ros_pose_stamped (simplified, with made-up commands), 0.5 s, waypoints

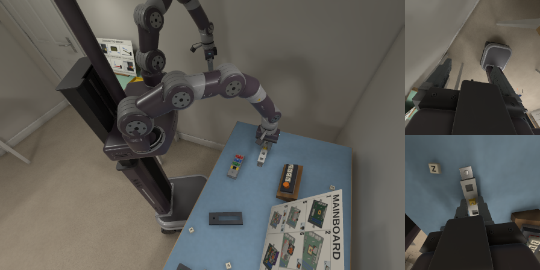R 541 -75 25, 1 0 -100, 87 -50 0, 26. L 328 428 207, 0 0 -100, 0 -100 0, 94. Base. Camera 303 -645 805, -6 67 -74, 99 -5 -13
right_pose: {position: {x: 0.5409, y: -0.0745, z: 0.0254}, orientation: {x: 0.865, y: 0.502, z: 0.004, w: 0.001}}
right_gripper: {position: 0.0262}
left_pose: {position: {x: 0.3277, y: 0.4279, z: 0.2067}, orientation: {x: 1.000, y: 0.000, z: -0.001, w: 0.001}}
left_gripper: {position: 0.0940}
base: {forward: 0.0000, left: 0.0000, turn_left: 0.000}

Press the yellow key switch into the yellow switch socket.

right_pose: {position: {x: 0.5407, y: -0.0754, z: 0.0297}, orientation: {x: 0.865, y: 0.502, z: 0.007, w: -0.001}}
right_gripper: {position: 0.0002}
left_pose: {position: {x: 0.3277, y: 0.4276, z: 0.2068}, orientation: {x: 1.000, y: 0.000, z: -0.001, w: 0.000}}
base: {forward: 0.0000, left: -0.0001, turn_left: 0.000}
